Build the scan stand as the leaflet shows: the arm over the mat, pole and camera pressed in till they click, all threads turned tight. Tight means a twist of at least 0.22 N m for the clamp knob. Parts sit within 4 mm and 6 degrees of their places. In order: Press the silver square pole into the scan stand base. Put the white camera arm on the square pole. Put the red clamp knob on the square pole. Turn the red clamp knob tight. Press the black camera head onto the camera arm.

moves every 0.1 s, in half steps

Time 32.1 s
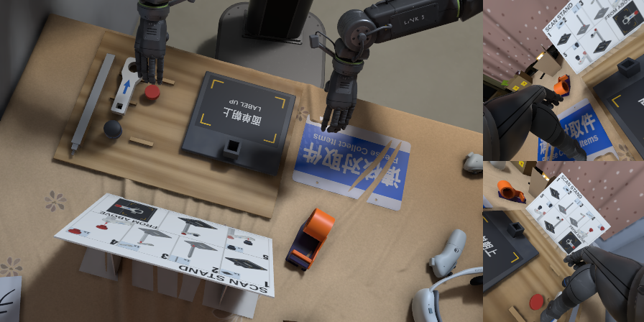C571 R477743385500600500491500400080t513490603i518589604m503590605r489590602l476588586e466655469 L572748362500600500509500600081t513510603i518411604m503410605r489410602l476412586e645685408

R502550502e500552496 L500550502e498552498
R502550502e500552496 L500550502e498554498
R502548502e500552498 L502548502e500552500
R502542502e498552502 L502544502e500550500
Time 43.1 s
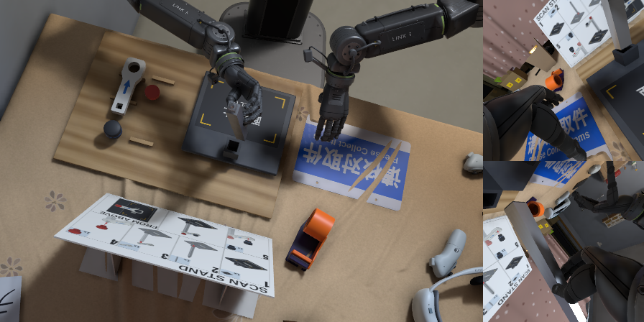C571 R521733348473482405596501473016t514525604i516554606m504553606r490546601l476547592e452736443 L572762362500600500509500600081t513510603i518411604m503410605r489410602l476412586e646701408

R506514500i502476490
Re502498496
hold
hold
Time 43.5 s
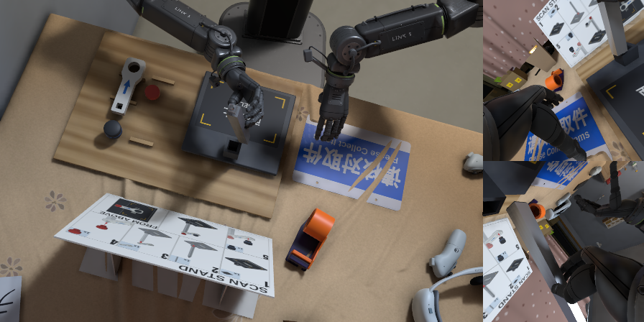C571 R522736348474481405596501473015t515525604i518554606m504553605r490546601l476548592e453737442 L572762362500600500509500600081t513510603i518411604m503410605r489410602l476412586e646701408

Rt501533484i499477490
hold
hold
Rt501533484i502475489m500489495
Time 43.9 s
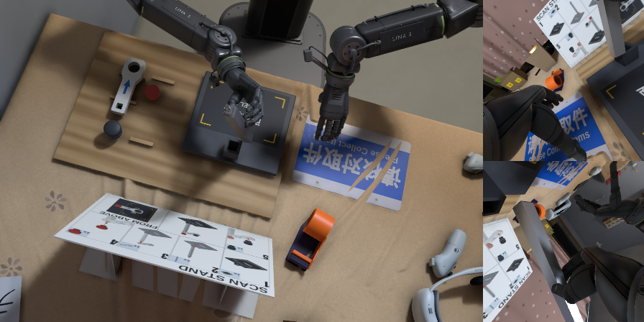C571 R522736348474481405596501473015t515525604i514554606m504552605r490546601l476547592e453737442 L572762362500600500509500600081t513510603i518411604m503410605r489410602l476412586e646701408

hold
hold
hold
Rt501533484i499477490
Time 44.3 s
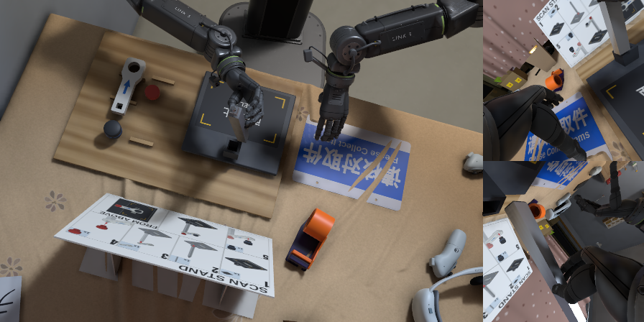C571 R522736348473481405596501473016t513525604i517554606m504553605r490547601l476547592e453737442 L572762362500600500509500600081t513510603i518411604m503410605r489410602l476412586e646701408

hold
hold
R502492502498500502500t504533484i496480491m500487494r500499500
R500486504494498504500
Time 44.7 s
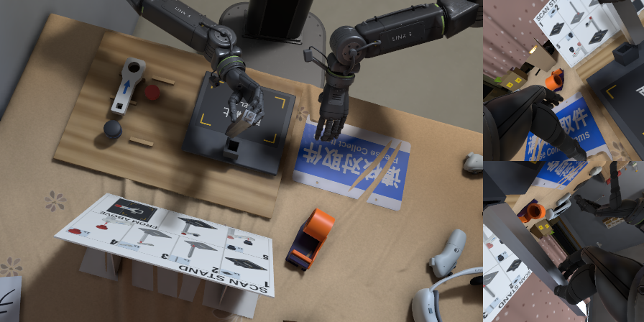C571 R522736348474481405596501473015t509525604i521552606m504555606r490547601l476547592e453737442 L572762362500600500509500600081t513510603i518411604m503410605r489410602l476412586e646701408

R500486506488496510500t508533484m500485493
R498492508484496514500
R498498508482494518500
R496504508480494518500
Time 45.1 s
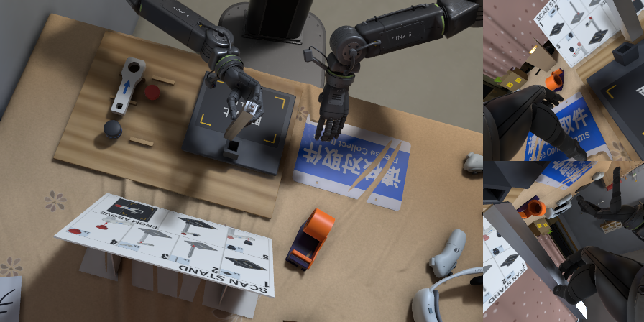C571 R521734349478471407597506475016t511525604i520552606m505555606r490546601l476547592e452738444 L572762362500600500509500600081t513510603i518411604m503410605r489410602l476412586e646701408

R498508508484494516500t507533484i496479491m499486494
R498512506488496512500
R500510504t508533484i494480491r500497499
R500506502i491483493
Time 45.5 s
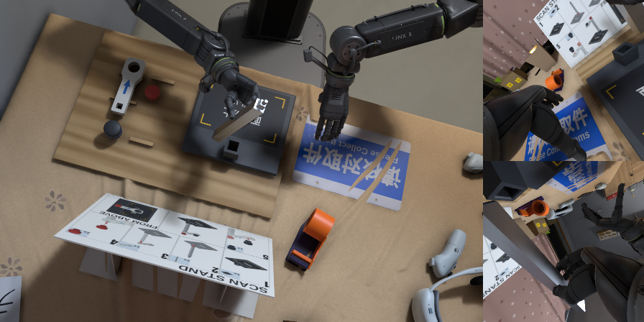C571 R521736350483462409597512477015t511524604i526549605m504555606r490545601l476547592e451741445 L572762362500600500509500600081t513510603i518411604m503410605r489410602l476412586e646701408

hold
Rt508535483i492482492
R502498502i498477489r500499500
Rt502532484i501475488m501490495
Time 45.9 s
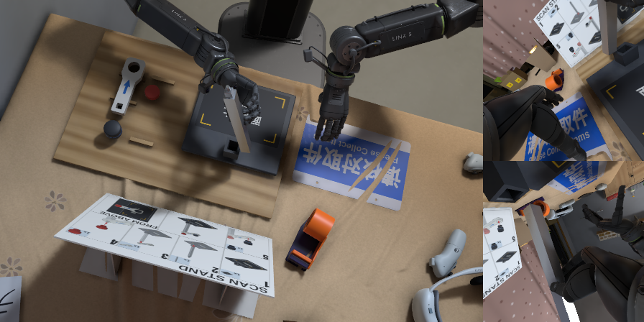C571 R521736349483462409597512477013t520527604i514555606m502550604r490543600l476547592e451742446 L572762362500600500509500600081t513510603i518411604m503410605r489410602l476412586e646701408

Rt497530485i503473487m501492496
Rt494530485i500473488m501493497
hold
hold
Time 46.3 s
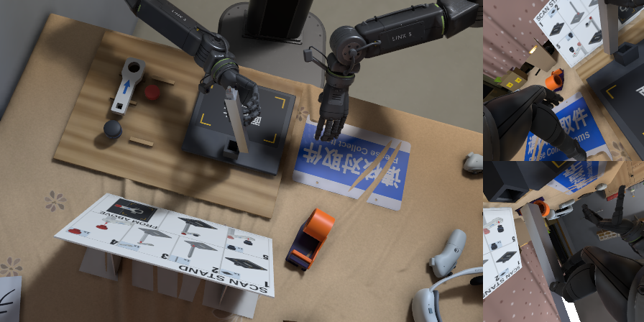C571 R521736349483462409597512477015t518526604i517554606m503551605r490542600l476547592e451742446 L572762362500600500509500600081t513510603i518411604m503410605r489410602l476412586e646701408

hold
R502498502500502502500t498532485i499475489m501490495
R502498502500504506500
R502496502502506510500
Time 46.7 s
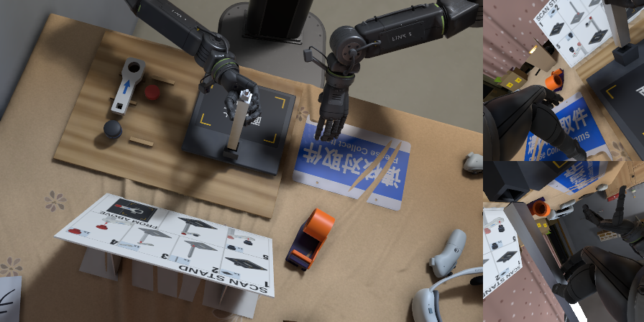C571 R521736349483461409596513476016t513525604i517554606m503554605r490542600l476548592e451741445 L572762362500600500509500600081t513510603i518411604m503410605r489410602l476412586e646701408

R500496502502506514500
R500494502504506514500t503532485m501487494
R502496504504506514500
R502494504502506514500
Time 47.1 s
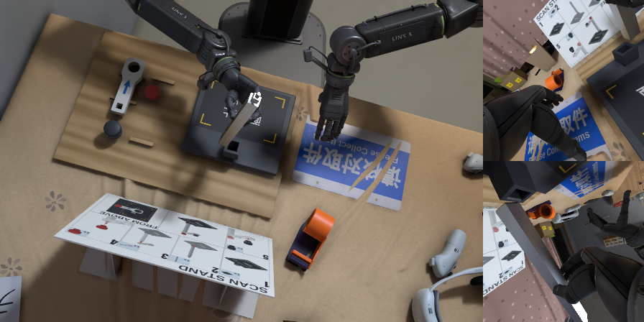C571 R521736350482462409594522473016t511525604i517553606m503554605r490542600l476547592e451738445 L572762362500600500509500600081t513510603i518411604m503410605r489410602l476412586e646701408

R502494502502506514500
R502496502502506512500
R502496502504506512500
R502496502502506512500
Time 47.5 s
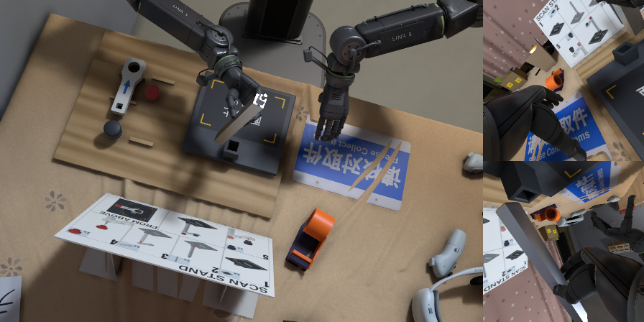C571 R521736350482461410591529470016t511525604i517553606m503554605r490542600l476547592e451735444 L572762362500600500509500600081t513510603i518411604m503410605r489410602l476412586e646701408

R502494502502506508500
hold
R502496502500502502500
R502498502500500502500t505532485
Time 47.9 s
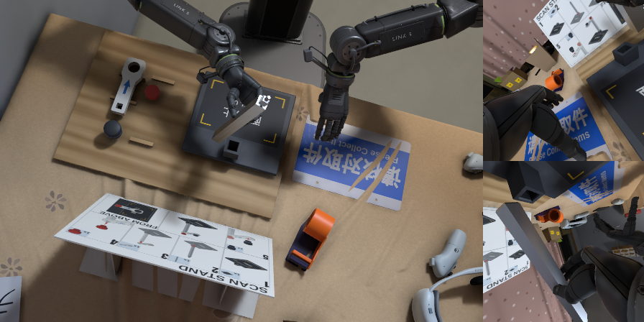C571 R521735350481462410589533467016t511525604i517553606m503554605r490542600l476547592e452733443 L572762362500600500509500600081t513510603i518411604m503410605r489410602l476412586e646701408

R502502502
R500506502
R500508502
R500508502
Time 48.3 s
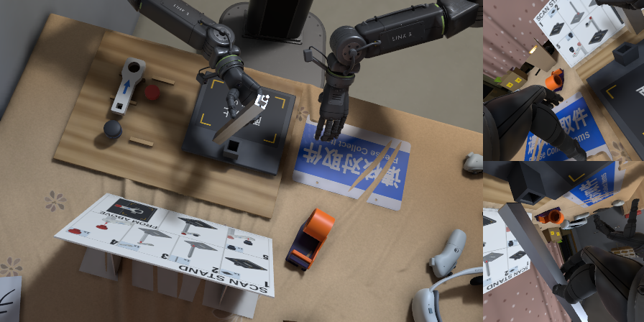C571 R521736350482462410588534468016t512525604i517553606m503553605r490542600l476547592e452734443 L572762362500600500509500600081t513510603i518411604m503410605r489410602l476412586e646701408

R502508502
R502508502
R502508502
R502506502
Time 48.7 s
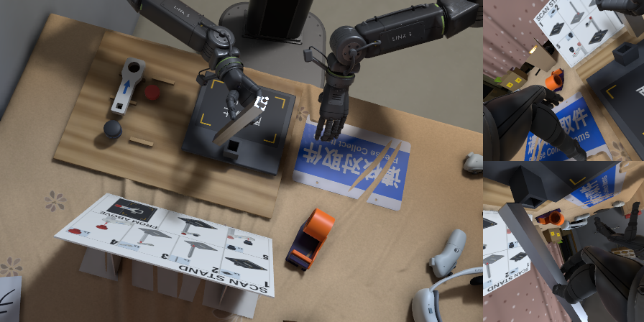C571 R521738350482461410588534468016t512525604i517553606m503553605r490542600l476547592e452735443 L572762362500600500509500600081t513510603i518411604m503410605r489410602l476412586e646701408

hold
hold
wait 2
R500502502
R500508502
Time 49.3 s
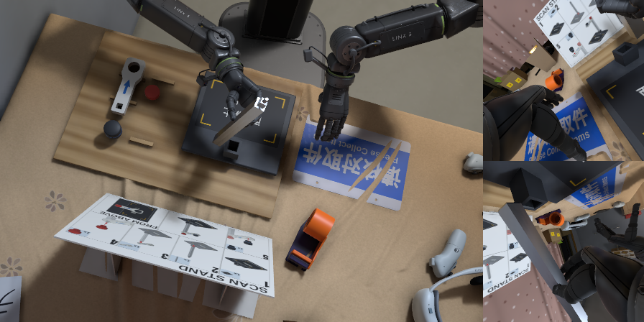C571 R521739350482461410588534468016t512525604i517553606m503553605r490542600l476547592e452735443 L572762362500600500509500600081t513510603i518411604m503410605r489410602l476412586e646701408

R500512502
R502512502e504504496
R502510502e504504496
R502510502e504504496
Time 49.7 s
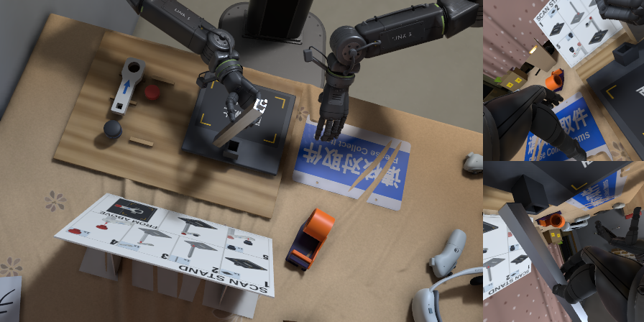C571 R521741350482461410588534468016t512525604i517553606m503553605r490542600l476547592e452736443 L572762362500600500509500600081t513510603i518411604m503410605r489410602l476412586e646701408

R502512502e502508498
R502512502t503532485m501488495e502508498
R500512502e502506498
R500510502
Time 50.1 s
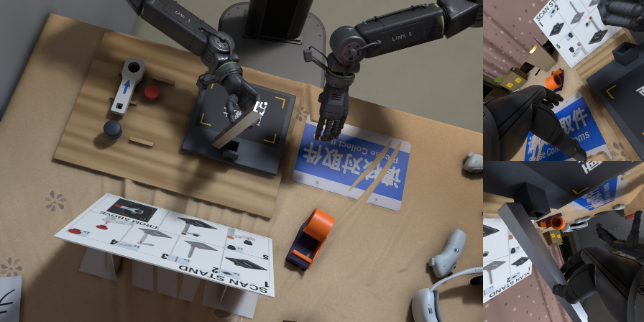C571 R521744350482462410588534468016t512525604i517553606m503553605r490542600l476547592e452738443 L572762362500600500509500600081t513510603i518411604m503410605r489410602l476412586e646701408

R502508502
R502506502
R502506502
hold
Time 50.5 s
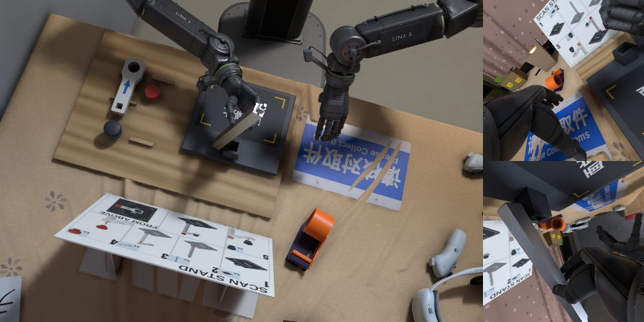C571 R521746350482461410588534468016t512525604i517553606m503554605r490542600l476547592e452738443 L572762362500600500509500600081t513510603i518411604m503410605r489410602l476412586e646701408

R502504502
R502504502
R500506502
R500506502
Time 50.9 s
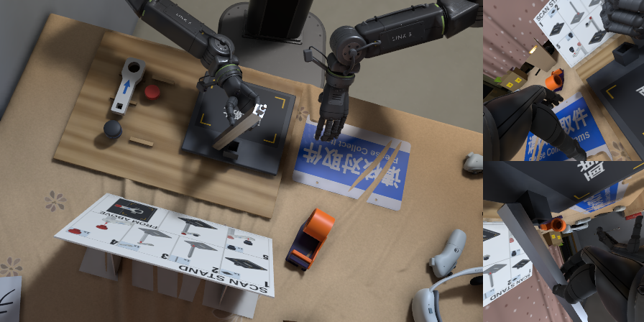C571 R521747350482461410588534468016t512525604i517553606m503554605r490542600l476547592e453739443 L572762362500600500509500600081t513510603i518411604m503410605r489410602l476412586e646701408

R500504502
R502504502
R502504502
R502504502
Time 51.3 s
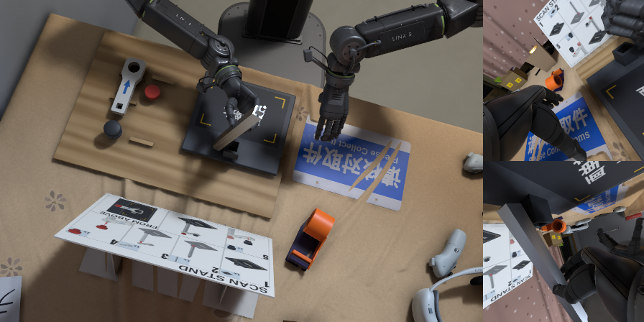C571 R521748350482461410588534468016t512525604i517553606m503554605r490542600l476547592e453740443 L572762362500600500509500600081t513510603i518411604m503410605r489410602l476412586e646701408

R500502502
hold
hold
hold
hold
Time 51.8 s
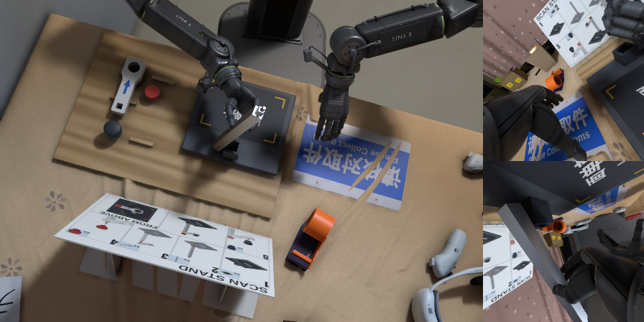C571 R521749350482461410588534468016t512525604i517553606m503554605r490542600l476548592e453740443 L572762362500600500509500600081t513510603i518411604m503410605r489410602l476412586e646701408

Ri499475488
hold
R502498502
Rt505532485i497477489
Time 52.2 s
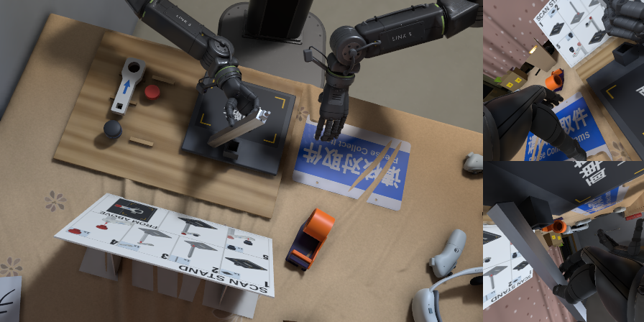C571 R521749350482461410588534468016t511525604i520552606m504554606r490542600l476547592e453740443 L572762362500600500509500600081t513510603i518411604m503410605r489410602l476412586e646701408

hold
hold
R500500502
R500502502
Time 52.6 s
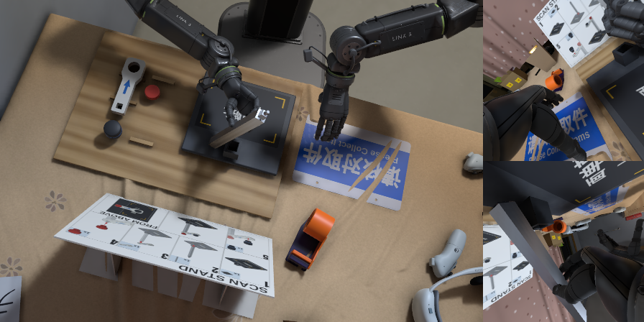C571 R521749350482462410588534468016t512525604i519553606m504554606r490542600l476548592e453740443 L572762362500600500509500600081t513510603i518411604m503410605r489410602l476412586e646701408

R500504502
R502504502
R502504502
R502504502
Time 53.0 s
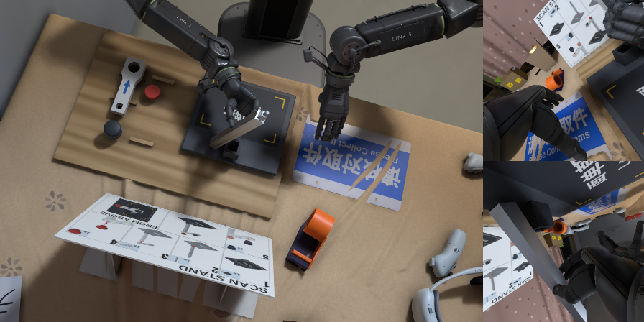C571 R521750350482462410588534468016t512525604i519553606m504554606r490542600l476547592e453741443 L572762362500600500509500600081t513510603i518411604m503410605r489410602l476412586e646701408

R502504502
R502504502
R502504502t506532485
R500504502
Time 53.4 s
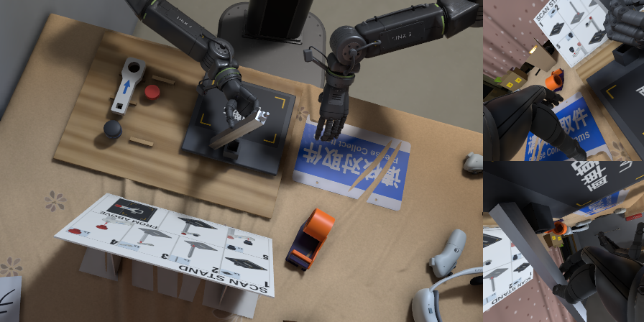C571 R521751350482461410588534468016t512525604i519552606m504554606r490542600l476547592e453742443 L572762362500600500509500600081t513510603i518411604m503410605r489410602l476412586e646701408

R500506502
R500508502
R500510502
R500512502t508532485i497476489
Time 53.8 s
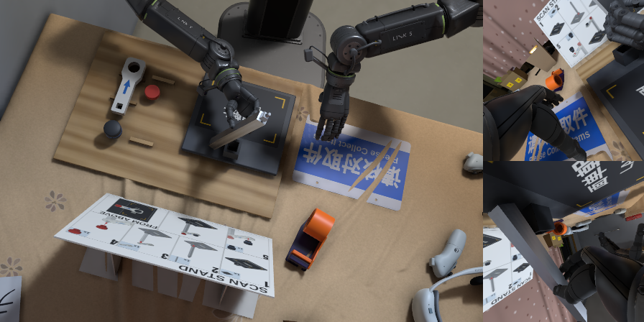C571 R521751350482461410588534467016t511525604i519552606m504554606r490542600l476547592e453742443 L572762362500600500509500600081t513510603i518411604m503410605r489410602l476412586e646701408

hold
hold
R496510502
Rt510533485
hold
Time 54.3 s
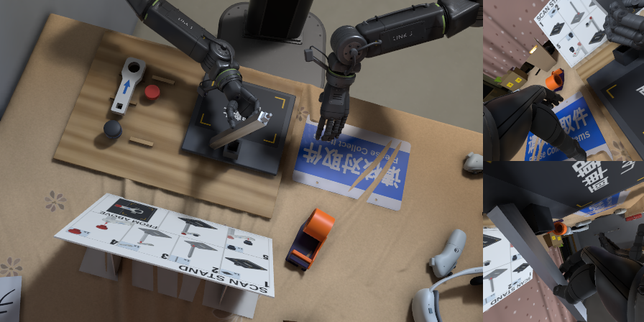C571 R522752350482461410588534467016t511525604i519552606m504554606r490542600l476547592e453743443 L573762362500600500509500600081t513510603i518411604m503410605r489410602l476412586e646701408

hold
R496504504
R496500504
R498500502
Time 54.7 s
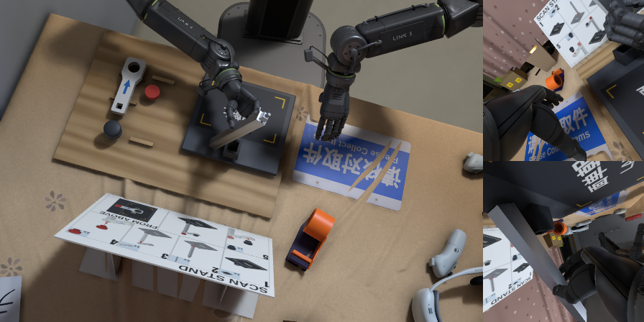C571 R521751350482461410588534467016t512524604i519552606m504553606r490542600l476547592e453742443 L572762362500600500509500600081t513510603i518411604m503410605r489410602l476412586e646701408

R498500502t510534484i497477488
hold
hold
hold
